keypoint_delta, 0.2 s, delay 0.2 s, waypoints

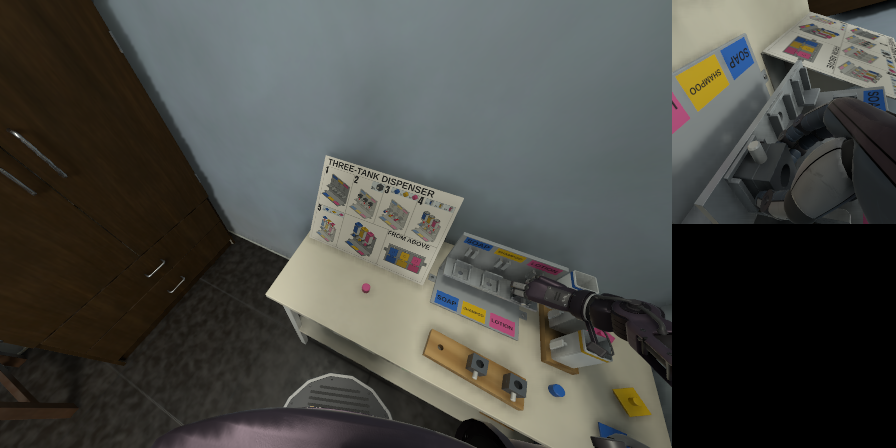R 500 613 246, 24 85 48, -90 0 45, 30, tips 12 18 104, 20 60 105, 5 61 105, -8 35 47, -18 35 43. Base. Head 7 52. Camera 730, 0 79 61, 100 0 0

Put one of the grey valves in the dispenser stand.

R501499500518500491481501509t500490500i500511500m500510500r500498503l501498502 B500500500
